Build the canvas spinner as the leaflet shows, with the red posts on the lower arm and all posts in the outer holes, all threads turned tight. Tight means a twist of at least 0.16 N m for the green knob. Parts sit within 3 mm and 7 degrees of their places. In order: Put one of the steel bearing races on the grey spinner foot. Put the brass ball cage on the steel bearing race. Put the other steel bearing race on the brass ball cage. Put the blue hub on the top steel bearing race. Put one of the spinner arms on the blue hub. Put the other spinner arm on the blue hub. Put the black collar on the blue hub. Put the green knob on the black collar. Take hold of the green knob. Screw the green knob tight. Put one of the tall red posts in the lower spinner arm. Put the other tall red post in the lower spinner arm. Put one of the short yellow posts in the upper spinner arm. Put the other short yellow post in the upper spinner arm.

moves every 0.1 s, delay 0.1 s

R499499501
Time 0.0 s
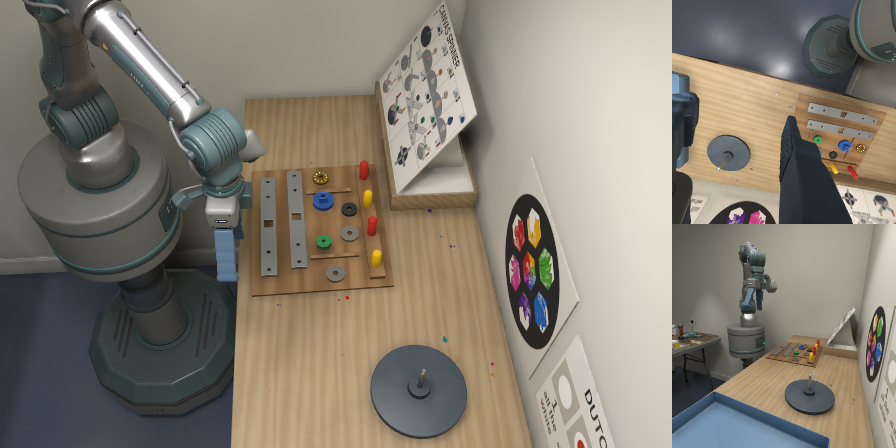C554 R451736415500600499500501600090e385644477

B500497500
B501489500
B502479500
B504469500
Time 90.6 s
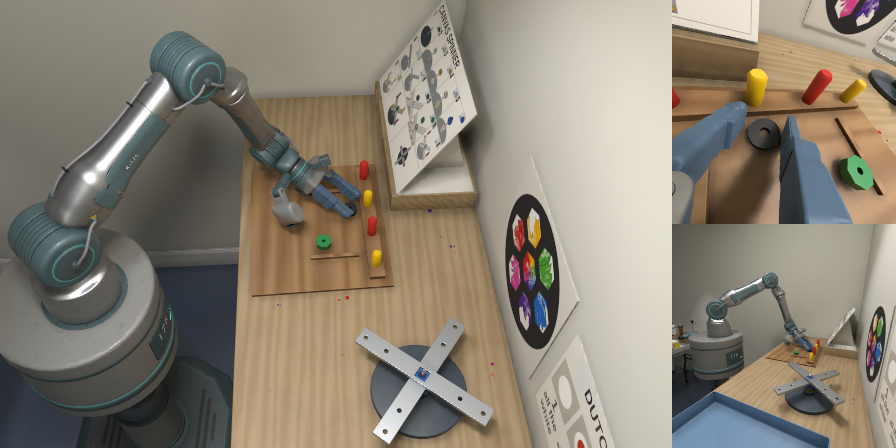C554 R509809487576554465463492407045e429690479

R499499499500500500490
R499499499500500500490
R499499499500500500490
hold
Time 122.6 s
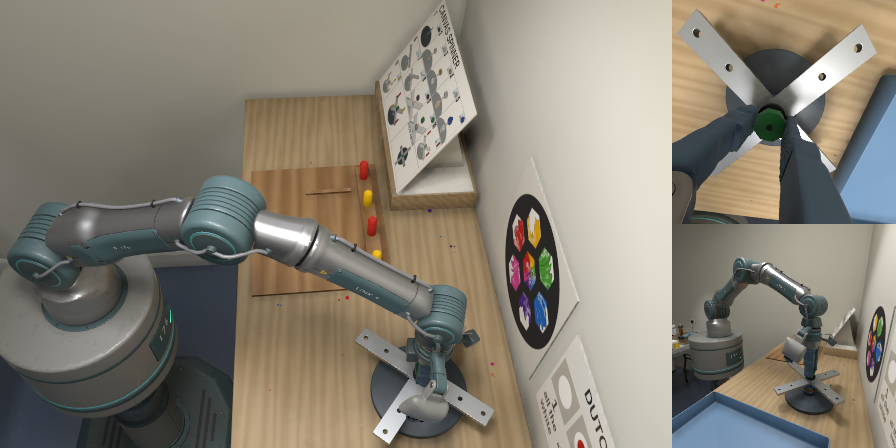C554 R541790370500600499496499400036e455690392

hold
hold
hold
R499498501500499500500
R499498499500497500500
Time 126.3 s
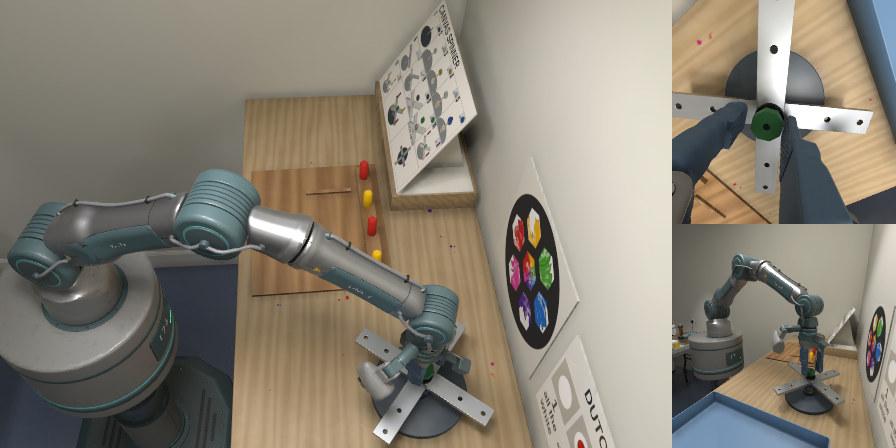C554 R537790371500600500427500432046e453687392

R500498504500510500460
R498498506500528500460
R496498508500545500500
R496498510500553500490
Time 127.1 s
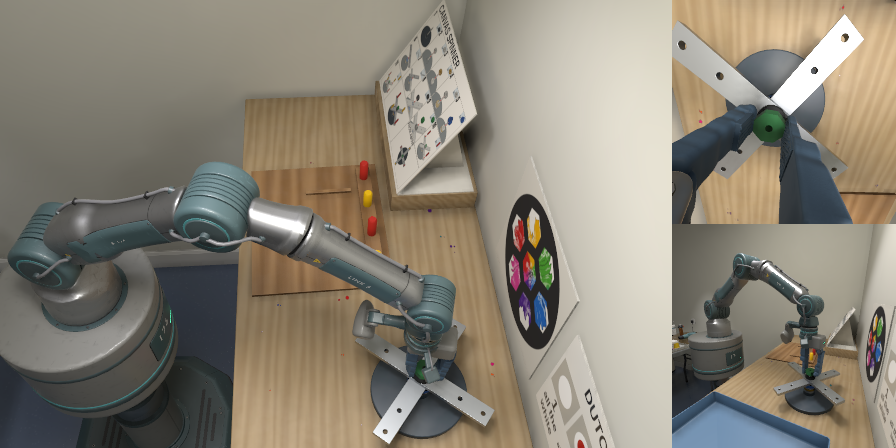C554 R537790376500600499407500538035e453686395

R504498508501555500500
R506498506501555500500
R507498505500555499500
R507498503500555499500
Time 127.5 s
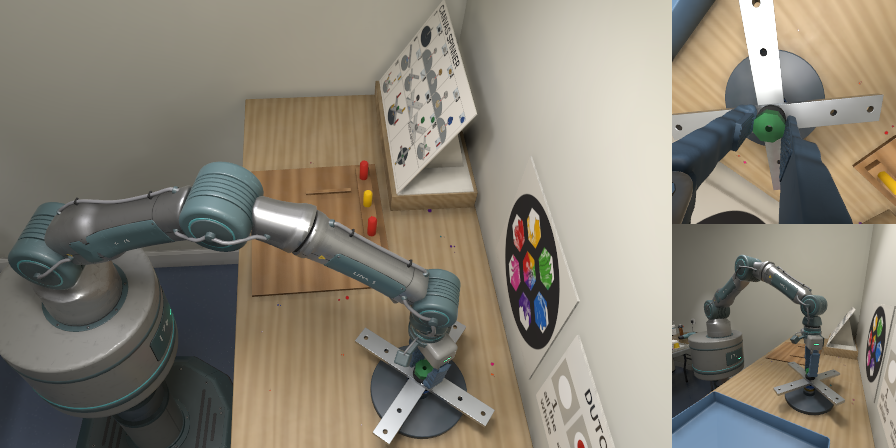C554 R539790378499600499457500590035e454687396

R507498501500555499500
R507498499500555499500
R506498498500555499500
R505498496500555500500
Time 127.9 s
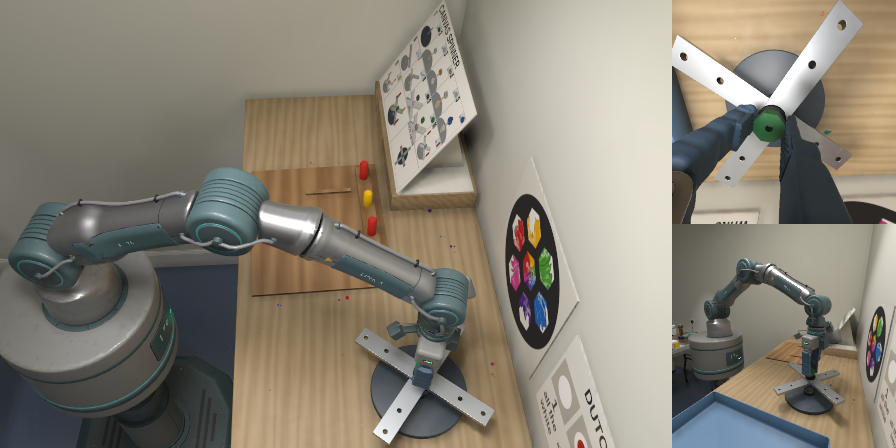C554 R543790378500600500538500592035e456691396

R504498495500555500500
R502498494499555500500
R501498493499555500500
R499498493499555500500
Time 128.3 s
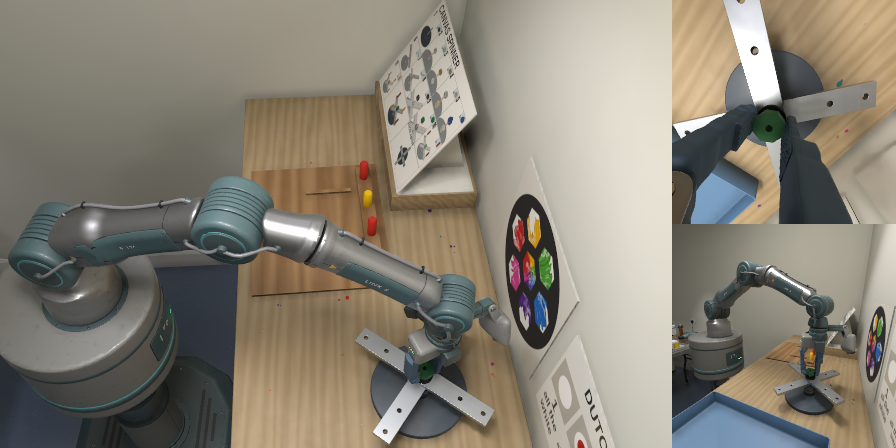C554 R545790376500600501594500534035e457694395

R497498493499555501500
R495498493499555501500
R494498494499555501500
R492498495500555501500
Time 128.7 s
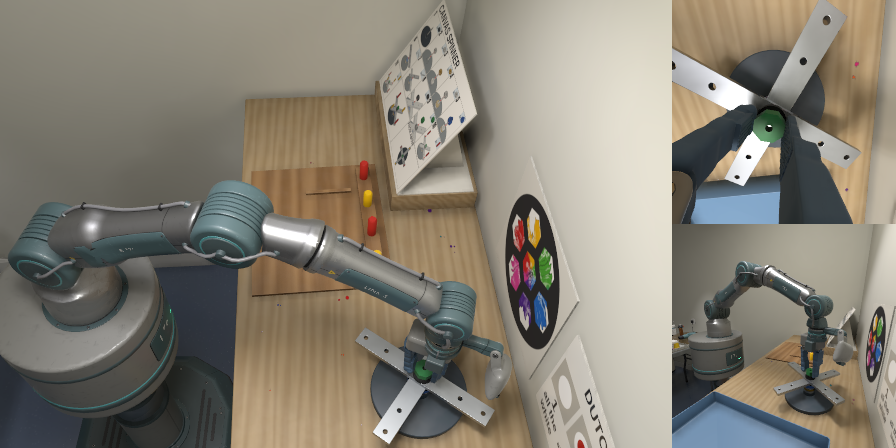C554 R545790372501600500588499452035e457694393

R491498497500555501500
R490498498500555502500
R490498500501551501500
R493498501501532501500
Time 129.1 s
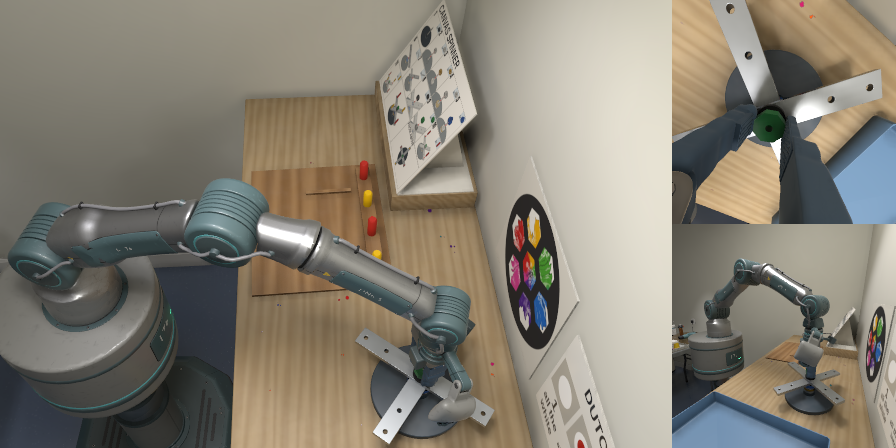C554 R542790370501600500523499403035e455691392

R496498502
hold
hold
R498498502500500500511
hold
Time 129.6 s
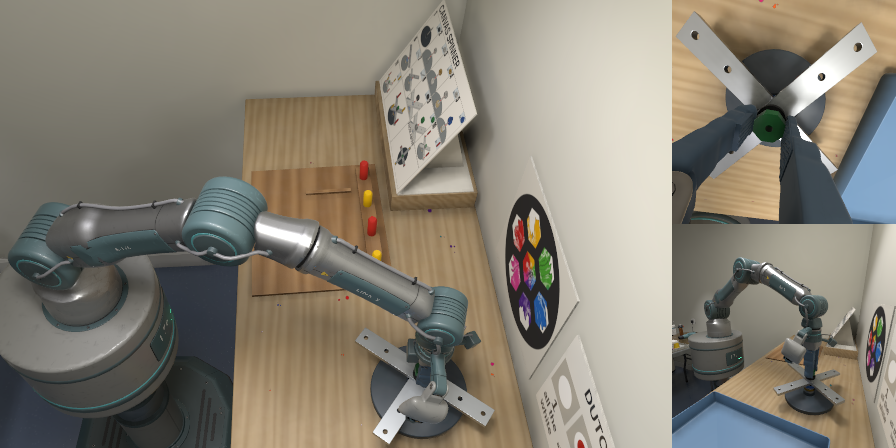C554 R541790370500600500495500400035e455690392

hold
hold
hold
hold
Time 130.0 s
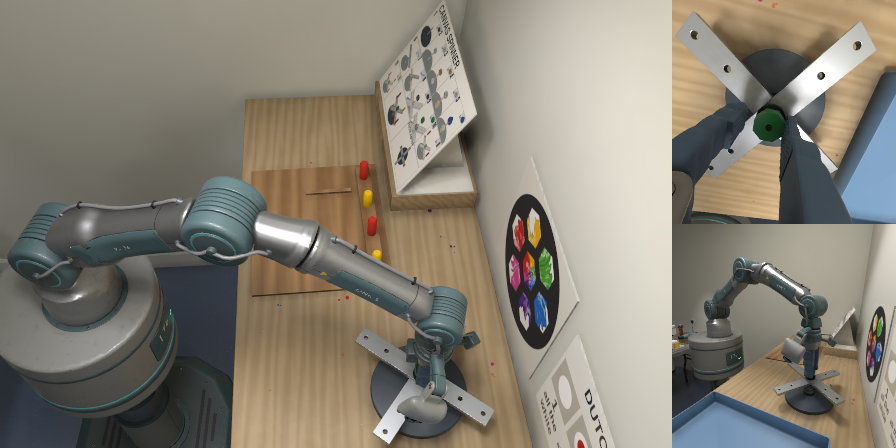C554 R541790370500600500494500400046e455690392

R499498501500498500500
R499498500500496500500
R502499499500484500500
R506499500500463500500
R508499502500449500500
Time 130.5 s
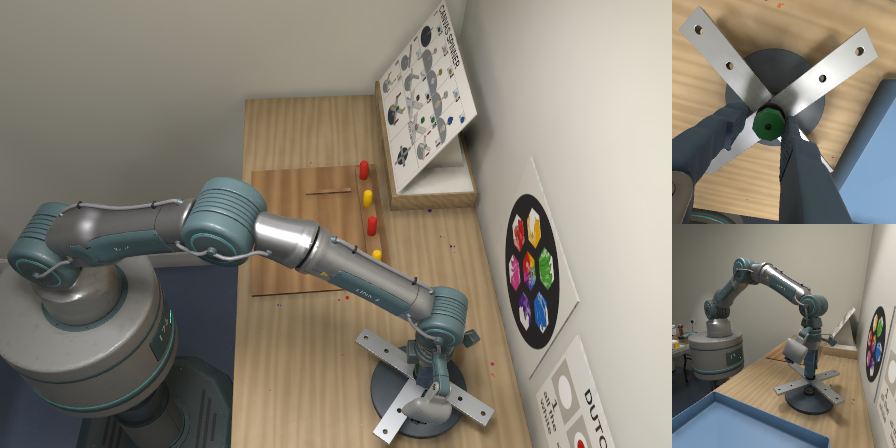C554 R542790369500600500513500401046e456692392

R508499505500445500500
R506498508500445499500
R505499509500445499500
R503498510500445499500
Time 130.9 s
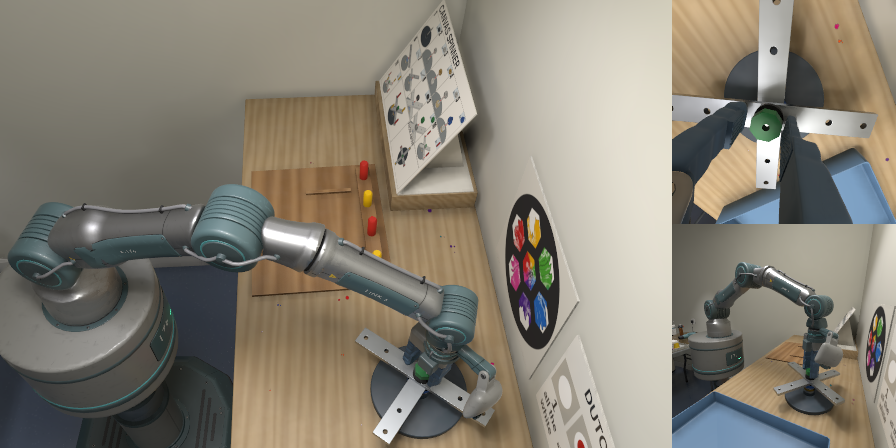C554 R546790371500600500582500443046e458696393

R501499511500445500500
R499498511500445500500
R497498511501445499500
R495498510501445499500
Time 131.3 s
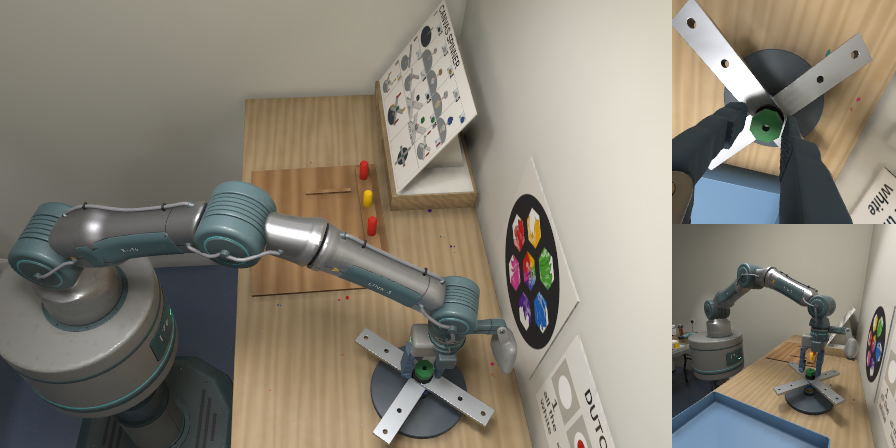C554 R546790375500600499599501513046e458696395

R493499509500445500500
R492499508500445500500
R490498507500445500500
R489498504500445500500
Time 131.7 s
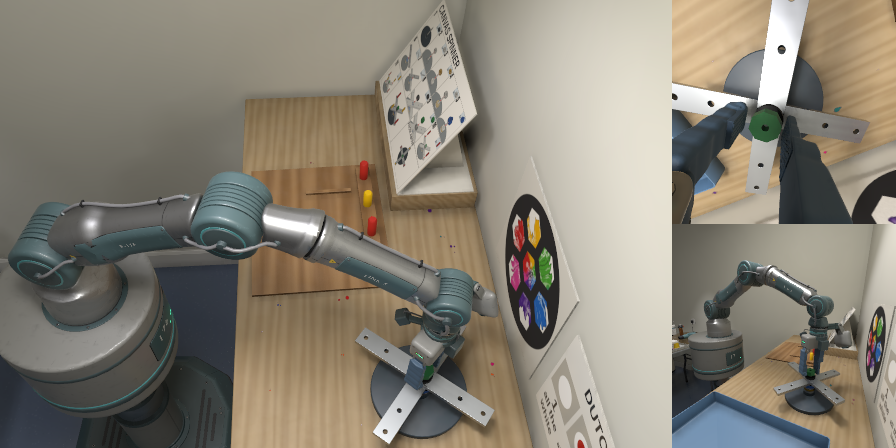C554 R544790379500600500548500588046e456691397

R488498502500445500500
R489498500501445500500
R489499498501445500500
R490499496500445500500
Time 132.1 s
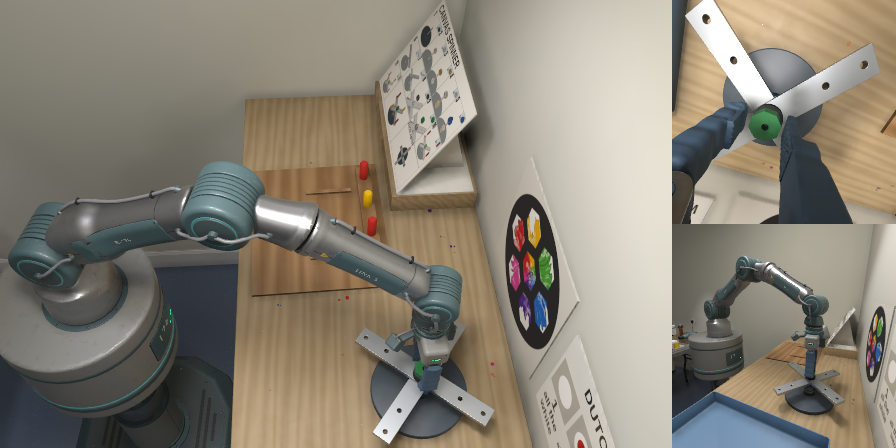C554 R539790379500600500467500594046e454686397

R491498494500445500500
R492498493500445500500
R494499491500445500500
R496499491500445500500
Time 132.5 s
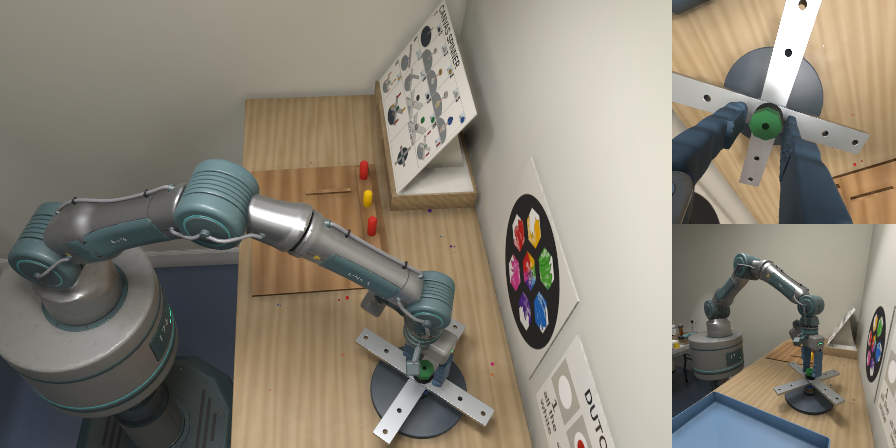C554 R536790377500600500412500548046e452685396

R499499491500445499500
R501498491499445499500
R503498492499445500500
R504499495500457500500
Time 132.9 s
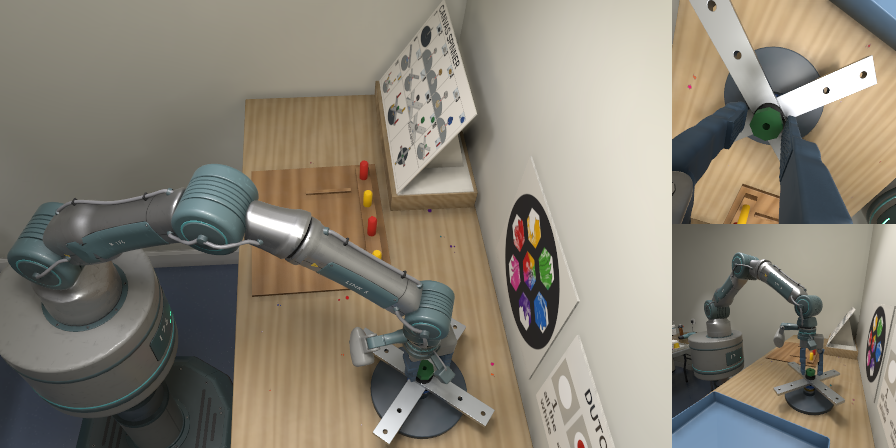C554 R536790373500600500406500466046e452685393

R502499499500480500500
hold
hold
hold
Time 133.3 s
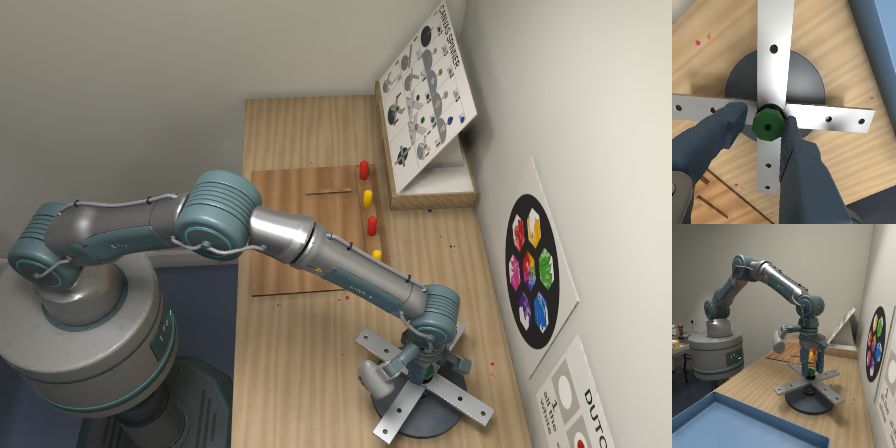C554 R538790371500600500426500433046e453687393

R499499501500503499460
R499499503500509499460
R498498505500527500460
R496498508500545501464
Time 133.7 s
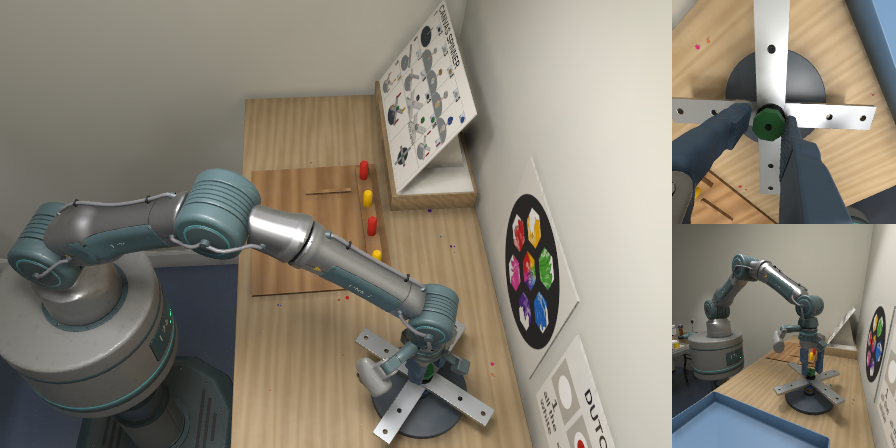C554 R537790372500600500418500442036e453687393

R497499509500553500500
R498499509500555500500
R500498509500555501500
R501499509501555500500
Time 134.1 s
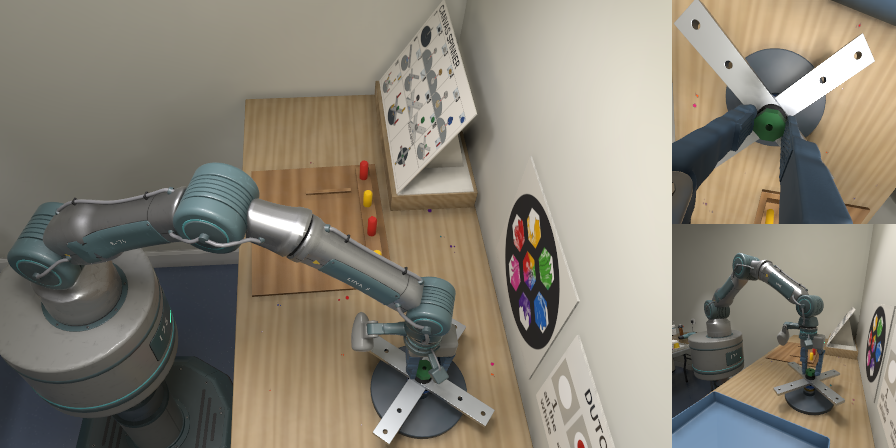C554 R537790375500600499402500518035e453686395

R503499508501555500500
R504499507501555500500
R505499506501555500500
R506499504501555500500
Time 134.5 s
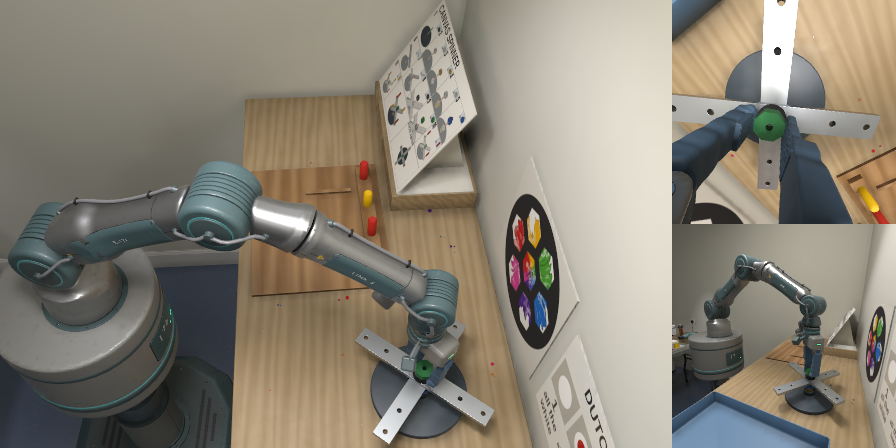C554 R539790378500600499439500579035e454687396

R506499503500555499500
R506499501500555499500
R506499499500555499500
R505499498500555500500
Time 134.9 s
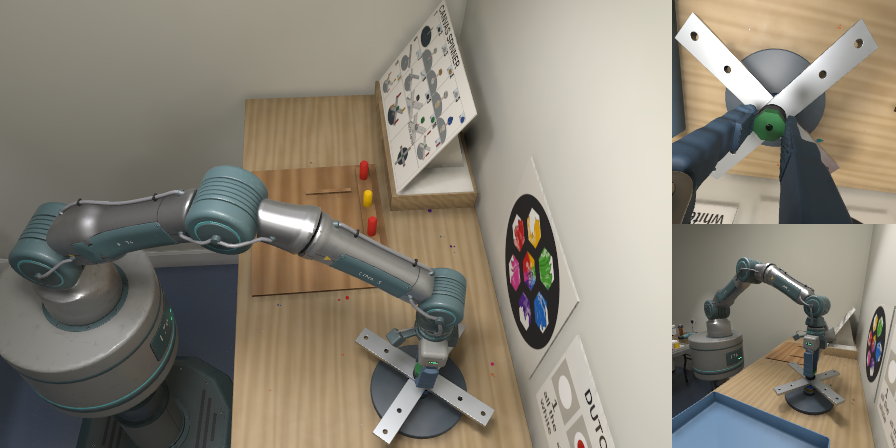C554 R543790378500600500528500596035e456691396

R504499497500555500500
R503499495500555500500
R502499495500555500500
R500499494499555500500
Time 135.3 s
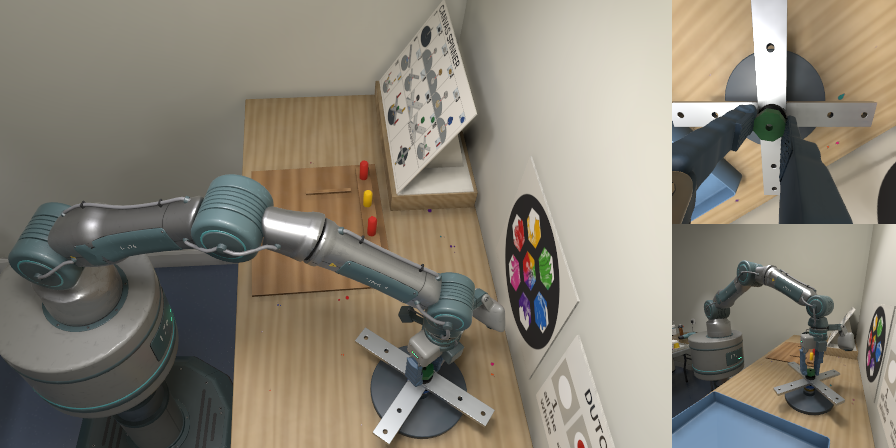C554 R545790376500600500590500544035e457694395

R498499494499555500500
R497499494500555500500
R495499494500555501500
R494499495500555501500
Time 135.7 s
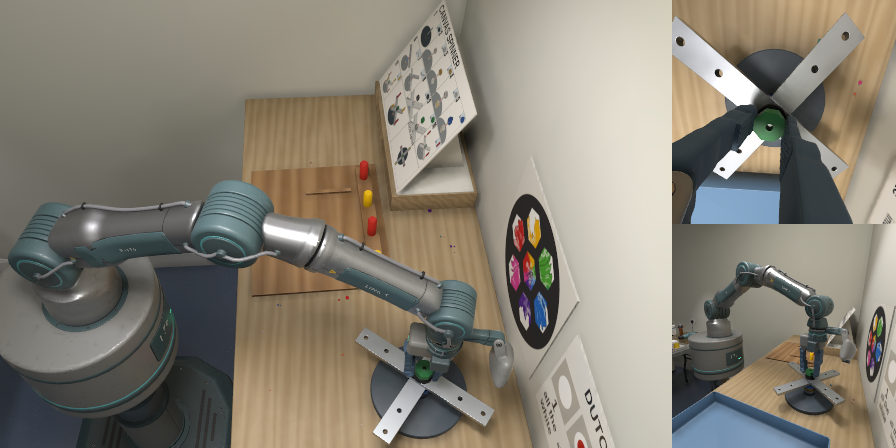C554 R545790373501600500596499472035e457694393

R493499496500555501500
R492499498500555501500
R491499499500555501500
R491499501500551501500
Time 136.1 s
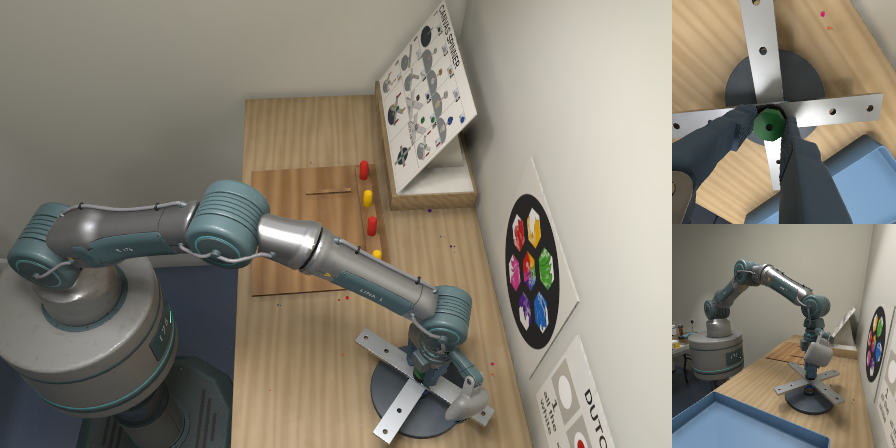C554 R543790370501600500534499406035e455691392

R494499502501532501500
R497499502501511501500
hold
hold
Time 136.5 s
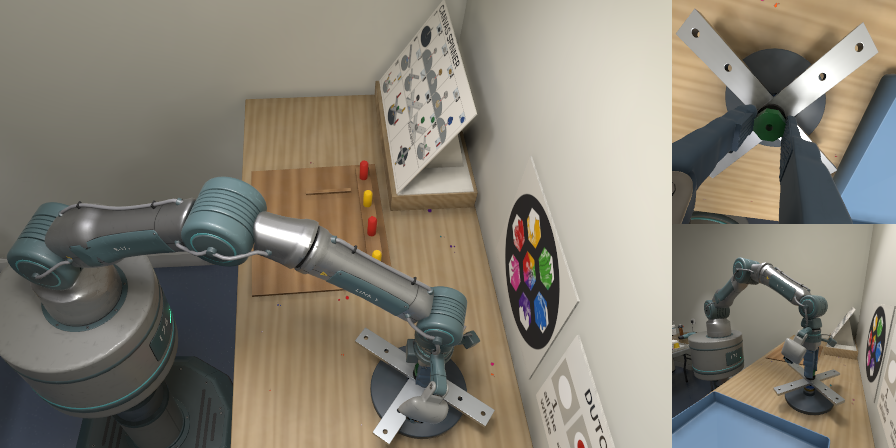C554 R541790370500600500496500400035e455691392

R499498502500500500511
hold
hold
hold
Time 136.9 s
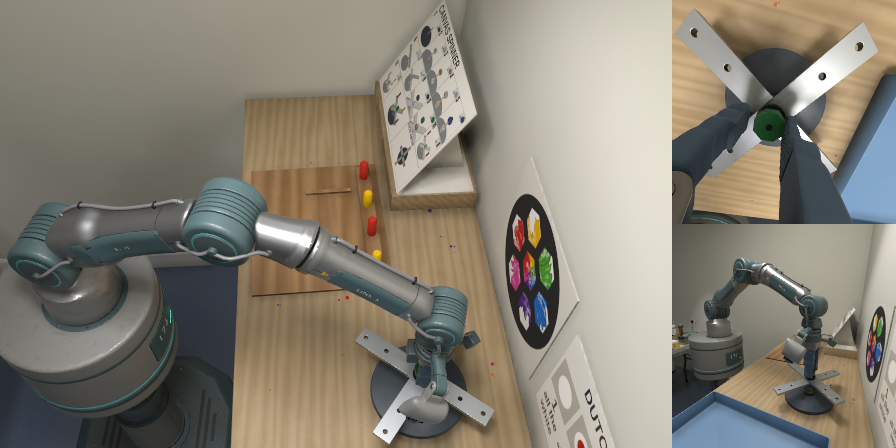C554 R541790370500600499496499400046e455691392

R499498502500499499500
R499499500500497499500
R502499499500484500500
R505498500500465500500
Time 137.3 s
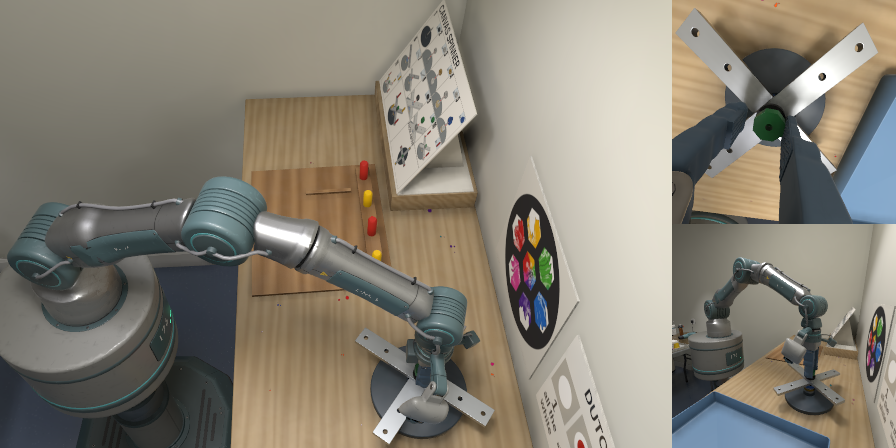C554 R541790369500600499500499400046e455691392

R507498502500453500500
R507499504500450500500
R507499506500449499500
R505499508500449499500
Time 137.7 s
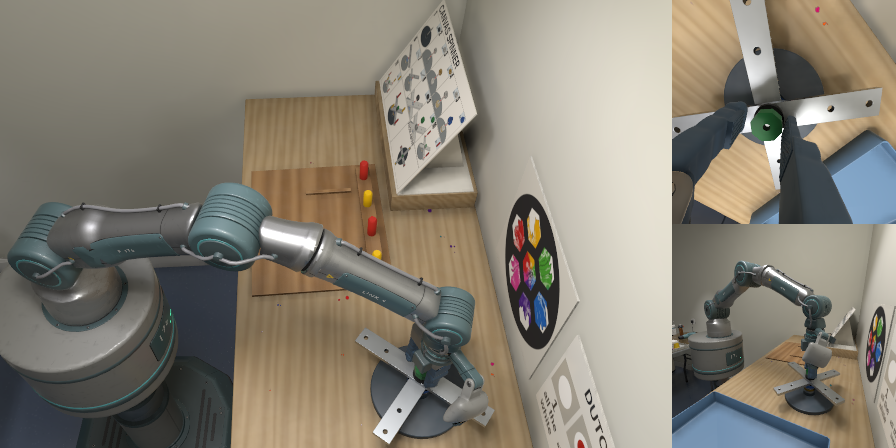C554 R545790370500600500564500423046e457695392

R503498509500449500500
R502498510500449500500
R501498511500449499500
R498498511500449499500
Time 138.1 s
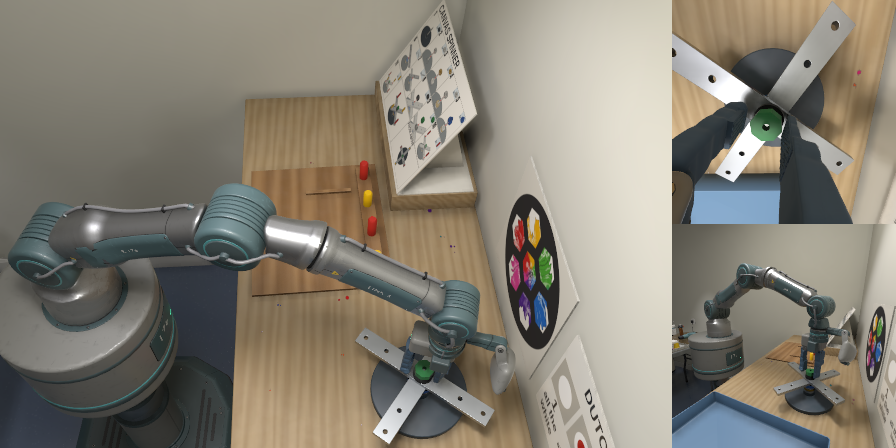C554 R547790374500600500600500491046e458696394

R496498510500449500500
R494499509501450500500
R493499508501450500500
R492498507500449500500
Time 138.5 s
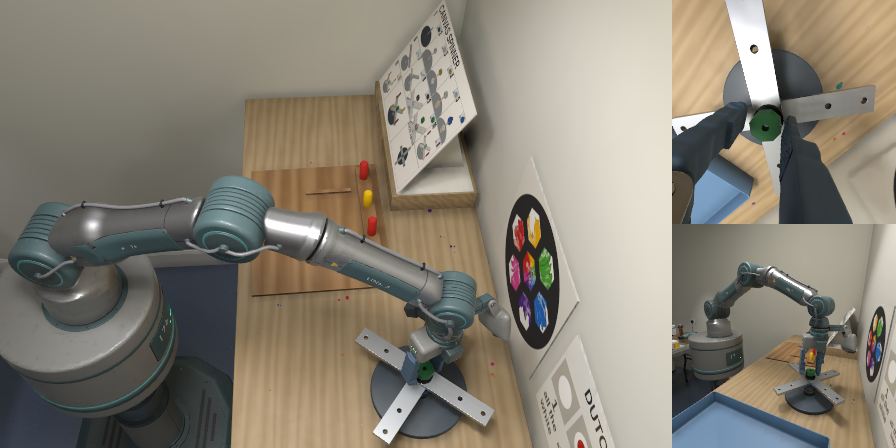C554 R546790377500600500583500555046e458694396

R491498506500449499500
R490499503500449500500
R491498500500461500500
R495498500500481500500
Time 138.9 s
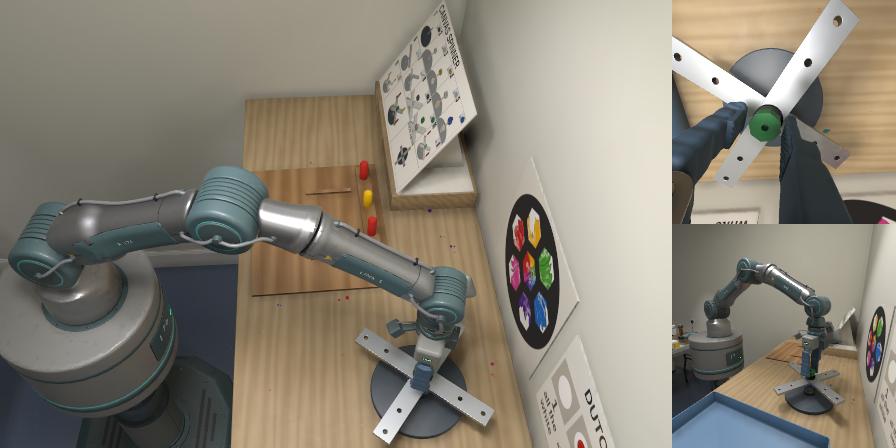C554 R542790379500600500513500599046e455689397

hold
hold
R500499499500504500460
R502499498500510500460
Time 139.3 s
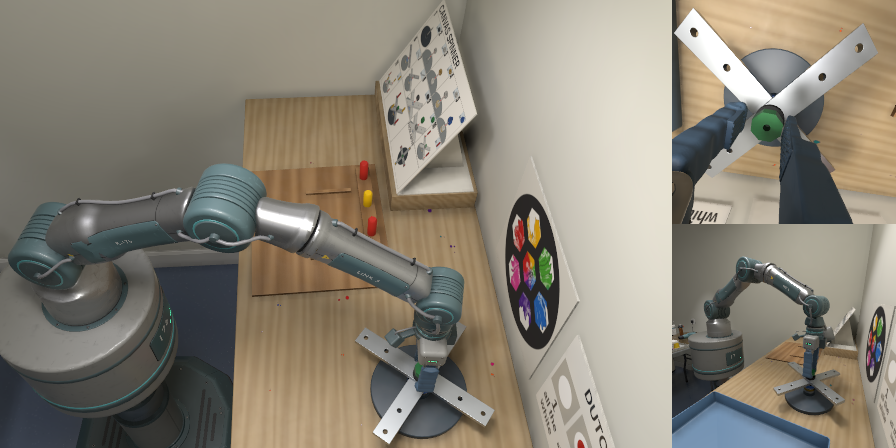C554 R541790379500600500504500600046e455689397

R504499498500526501460
R505499498500542500500
R506499496500549500490
R505499496500551500490
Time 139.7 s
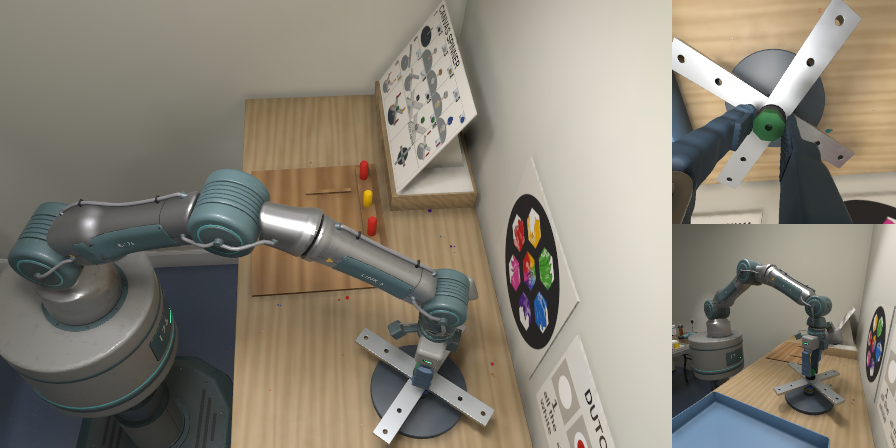C554 R544790378500600500549500587035e457693396

R504499495499551500490
R503499494499551500500
R502499493499551500500
R500499493499551500500
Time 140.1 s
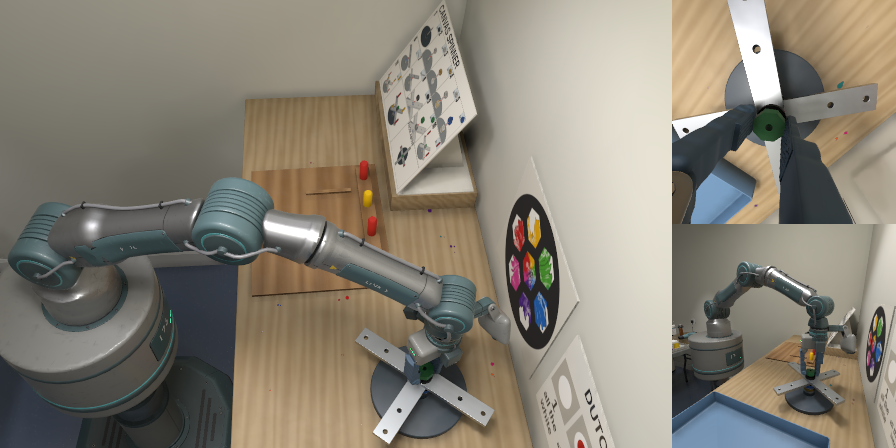C554 R546790375500600501596500528035e458695394

R499499493499550501500
R497499494499550501500
R496499494499551501500
R495499495500550501500
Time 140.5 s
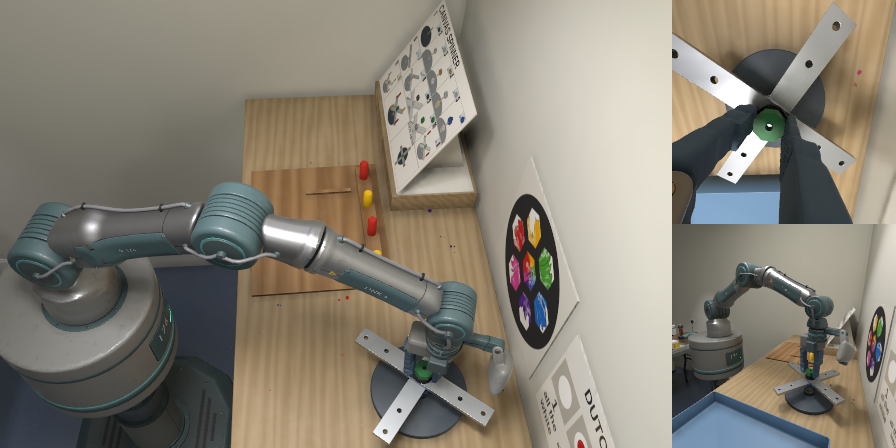C554 R545790372501600500588500453035e457695393

R495499497500544501500
R495499498500537501500
R496499499500529501500
R497499500500523500500
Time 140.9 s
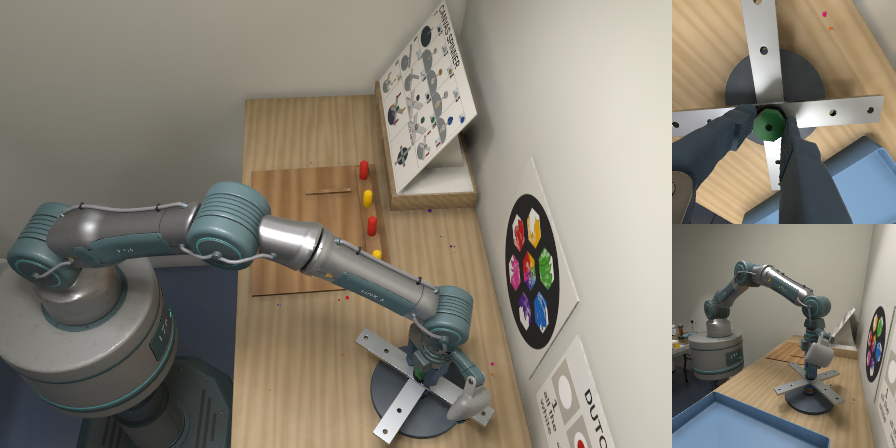C554 R543790370500600500549500413035e457693392

R498499501500517500500
R498498501500511500500
R499499501501506500500
hold
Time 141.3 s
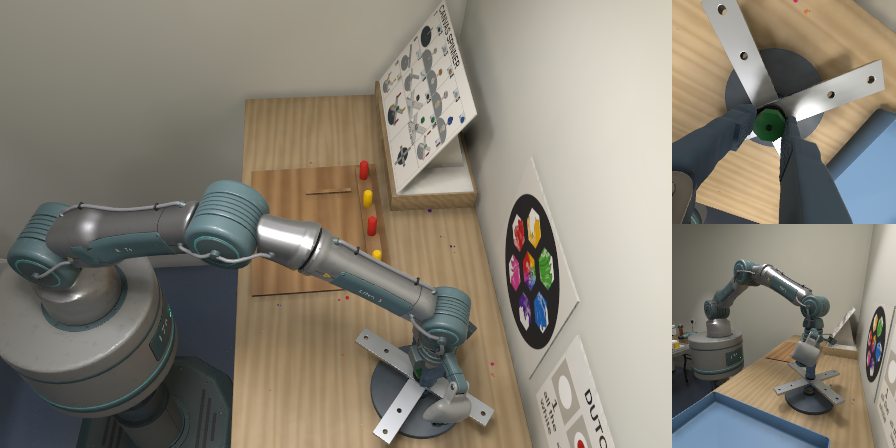C554 R542790370500600500525500403035e456692392

hold
R499499501500500500500
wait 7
R499498501500500500510
hold
hold
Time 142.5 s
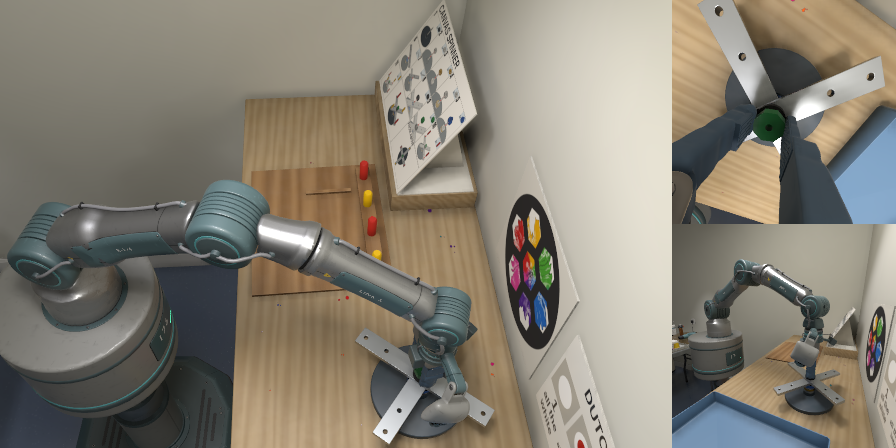C554 R542790370500600500524500403035e456692392

hold
R498499501
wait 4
R500498500
R500495499500501500500
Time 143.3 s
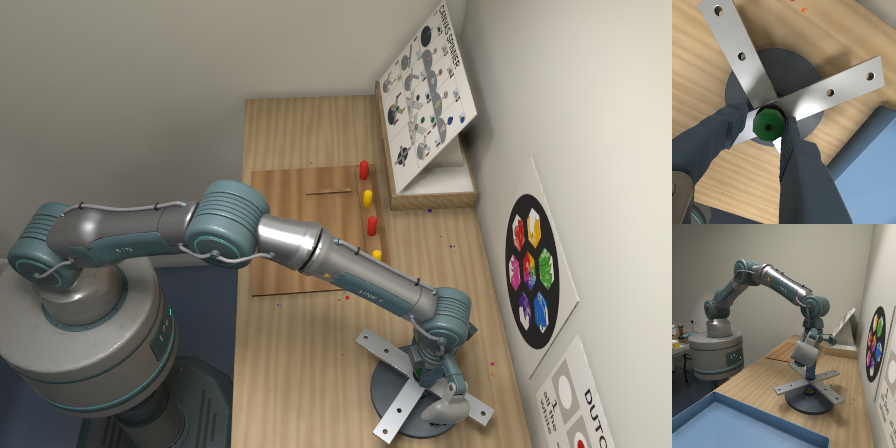C554 R542790370500600500524500403045e456693392

R500486500
R498476505502499499500
R493471524510494496500
R488472543518489492500
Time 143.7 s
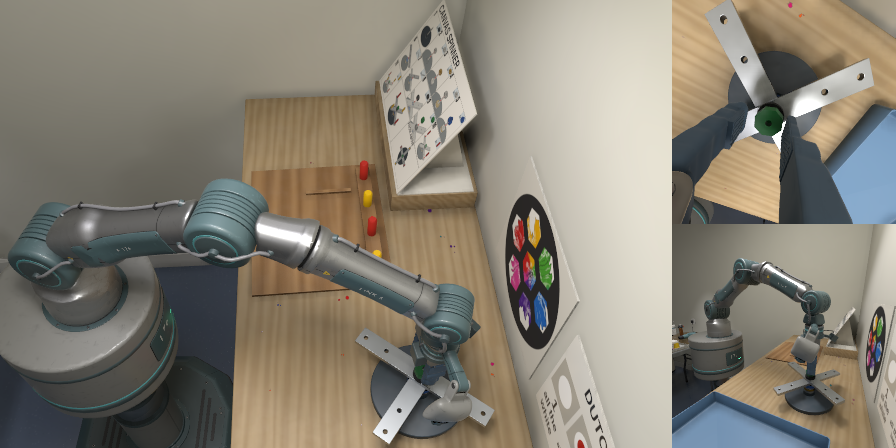C554 R542784371501600503525503403045e453687392

R484481557525486489500
R483493564529485487500
R484501566530488484500
R484502565528491481500
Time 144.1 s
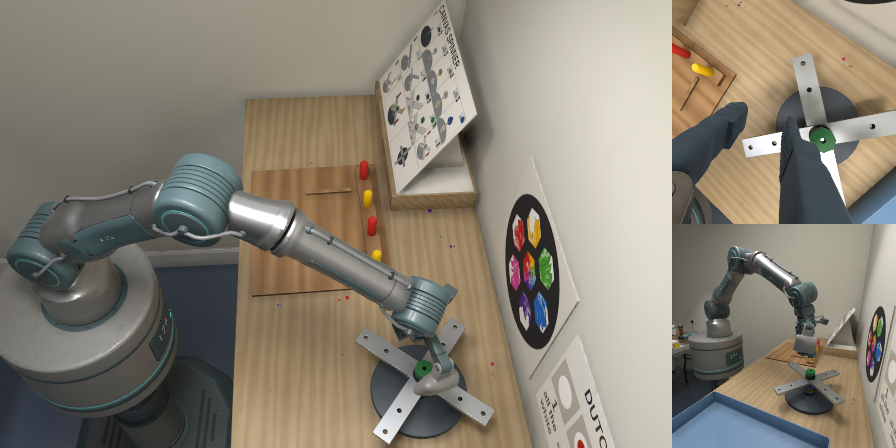C554 R536778396513590541547531417045e445676393

R484501562524496480500
R484501559519499479500
R485502557513502479500
R485503557508504480500
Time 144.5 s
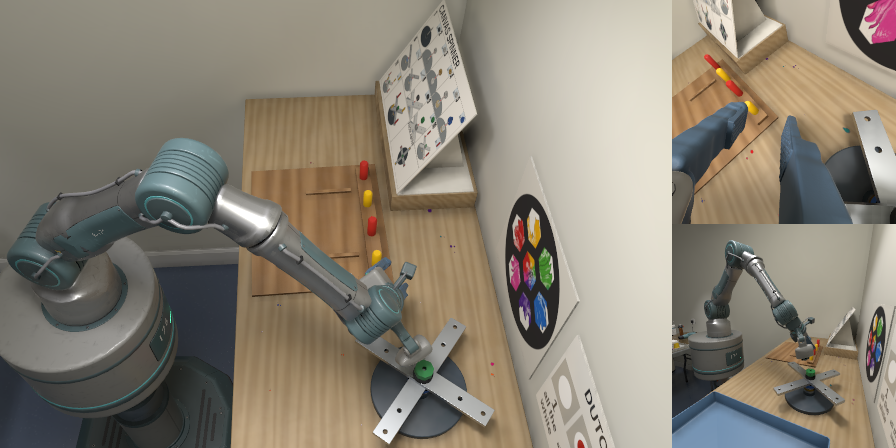C554 R530779422534566568562538432045e441670397

R484504558502504482500
R483506558496503483500
R482510557491501485500
R484515555489500487500
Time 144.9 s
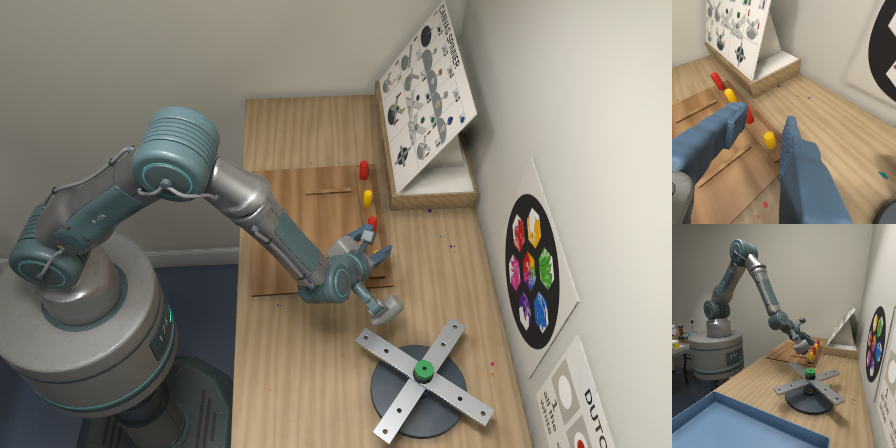C554 R523782448553554565567520429045e439666411

R489524548489499491500
R494532537490498495500
R499529522494499497500
R501521509
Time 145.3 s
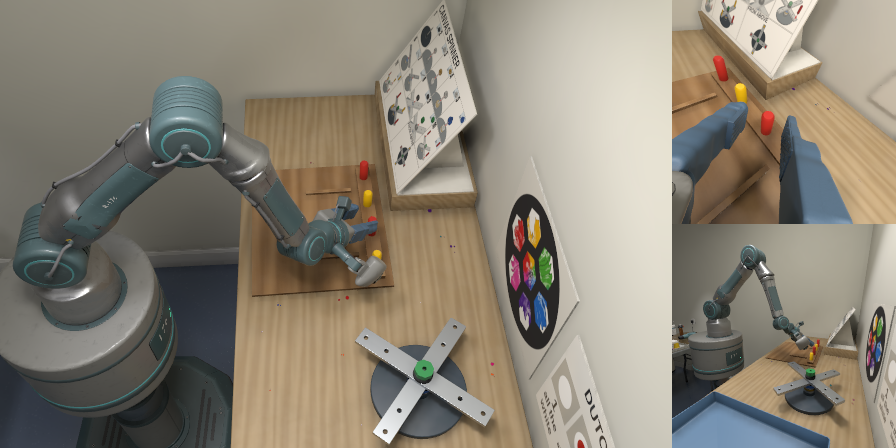C554 R520792465558557558569502428045e442669423

R500509501
R499501499
hold
hold
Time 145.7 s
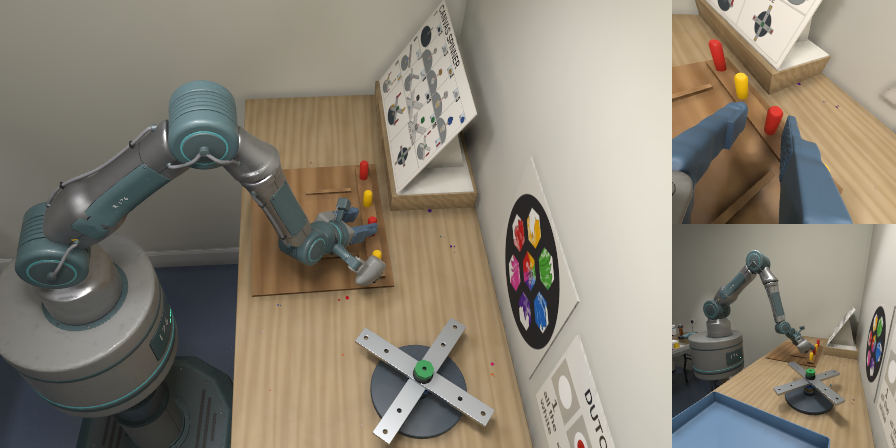C554 R520798468559557557569500428045e445674426

hold
hold
R499499499
R499499498
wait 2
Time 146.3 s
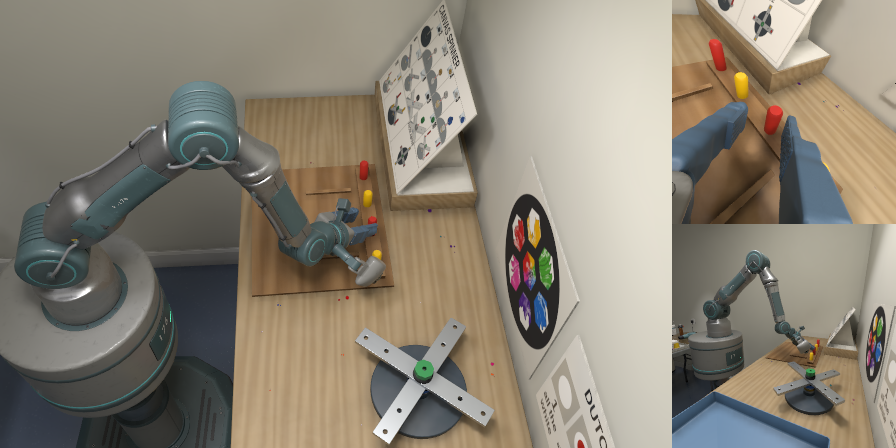C554 R520798468559557557569500428045e445674425

hold
R504504505500500500486
R508510511
R508511511
R506507508
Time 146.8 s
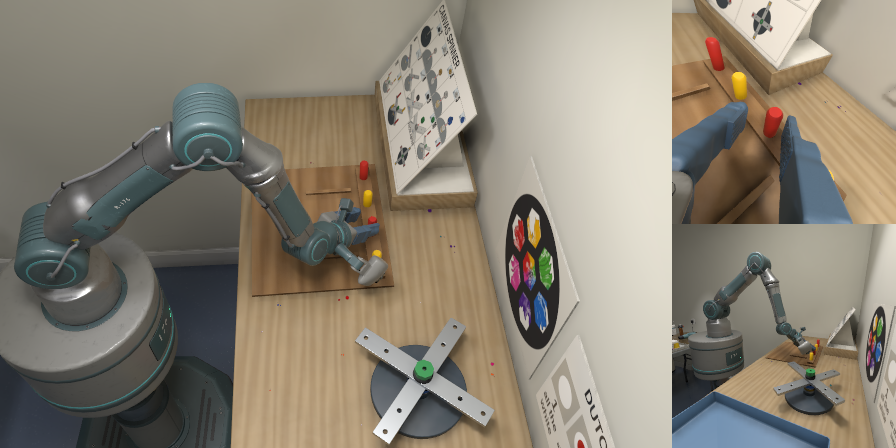C554 R522800470559557557570500428043e447676427

R503502503
hold
R499498499
hold
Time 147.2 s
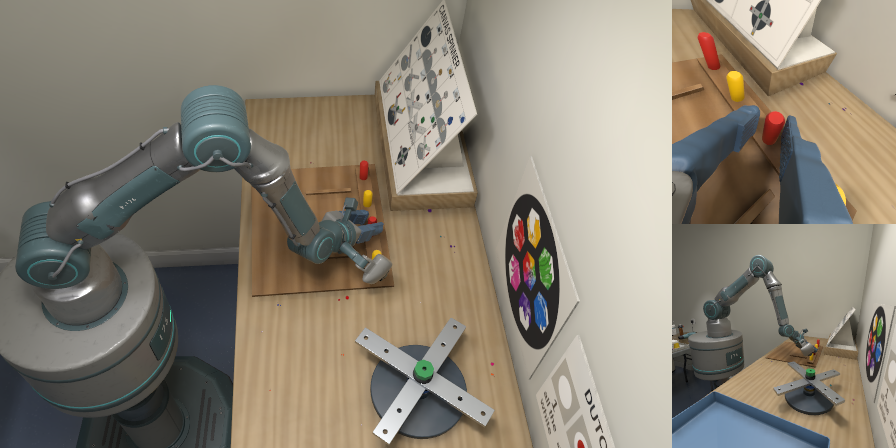C554 R524803472559557557570500428031e449679429

hold
hold
R498499501500499500469
R497499502
R497499501
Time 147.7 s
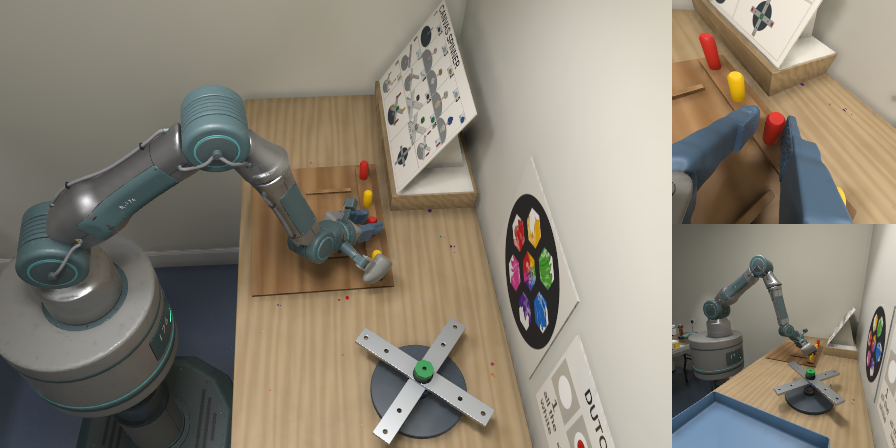C554 R524802472558557558570500429030e449679429

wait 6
R498499499
hold
hold
R498493499
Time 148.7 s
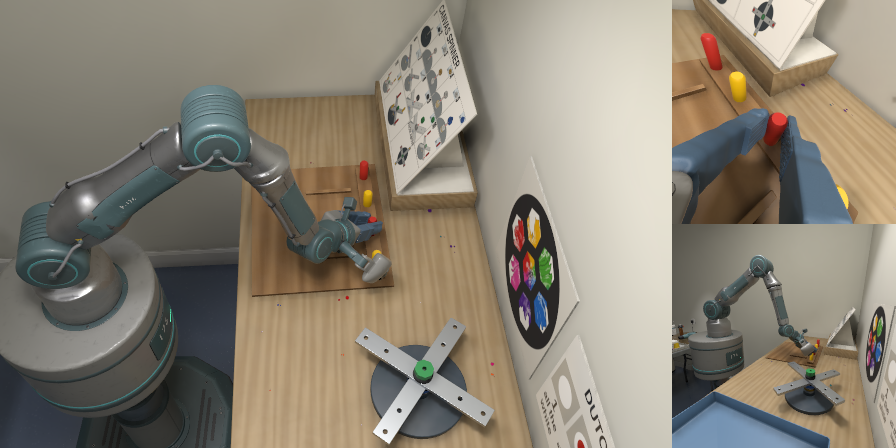C554 R524802473559557558570500429020e449679429

R498486499
R498478499
R499473496
R501467481500504499500
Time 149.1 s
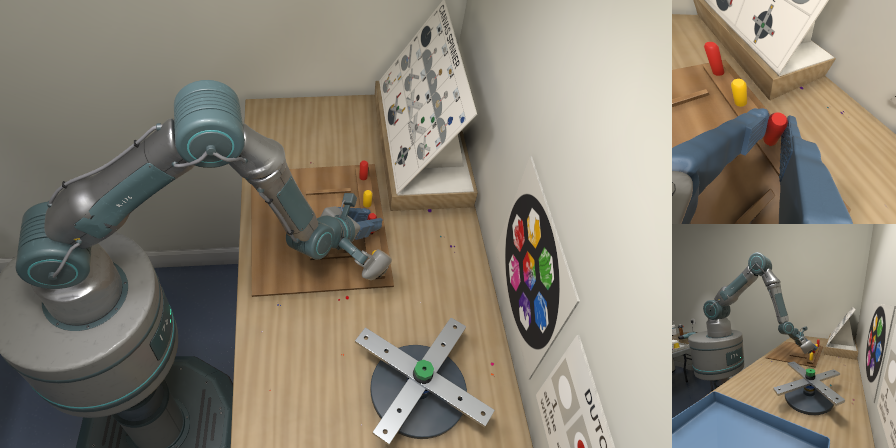C554 R523798473558557558570500429020e446675428

R501463463500507498500
R501470447500510499500
R502482438500512500500
R503490435500514501500
